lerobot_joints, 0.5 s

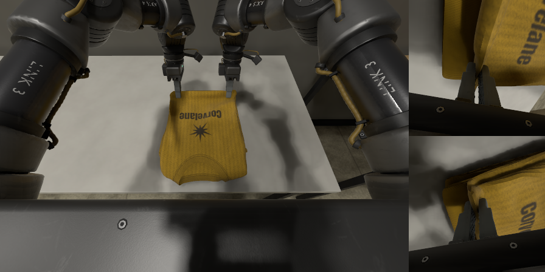R joints 105 -6 -139 57 -64 56 61, 580 -97 97, -32 0 -95, -95 0 32, 8. L joints 105 -5 -137 56 -67 55 -121, 579 103 97, -32 0 -95, -95 0 32, 7. Torso joints 683. Base. Head 0 60. Camera 117 0 562, 50 0 -87, 0 -100 0
{"right_j1.pos": 105.3, "right_j2.pos": -6.3, "right_j3.pos": -138.7, "right_j4.pos": 56.6, "right_j5.pos": -63.7, "right_j6.pos": 56.0, "right_j7.pos": 60.8, "right_grip.pos": 7, "left_j1.pos": 104.7, "left_j2.pos": -5.4, "left_j3.pos": -137.1, "left_j4.pos": 56.1, "left_j5.pos": -66.5, "left_j6.pos": 54.9, "left_j7.pos": -121.1, "left_grip.pos": 6, "t1.pos": 683.3, "forward.pos": 0.0, "left.pos": 0.0, "turn_left.pos": 0.0, "pan.pos": 0.0, "tilt.pos": 60.1}

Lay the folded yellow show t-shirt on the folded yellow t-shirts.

{"right_j1.pos": 104.6, "right_j2.pos": -7.7, "right_j3.pos": -141.2, "right_j4.pos": 53.1, "right_j5.pos": -62.9, "right_j6.pos": 57.9, "right_j7.pos": 59.8, "right_grip.pos": 4, "left_j1.pos": 104.1, "left_j2.pos": -6.7, "left_j3.pos": -139.4, "left_j4.pos": 53.0, "left_j5.pos": -65.5, "left_j6.pos": 56.2, "left_j7.pos": -122.0, "left_grip.pos": 4, "t1.pos": 683.3, "forward.pos": 0.1, "left.pos": 0.0, "turn_left.pos": 0.0, "pan.pos": -0.1, "tilt.pos": 60.1}
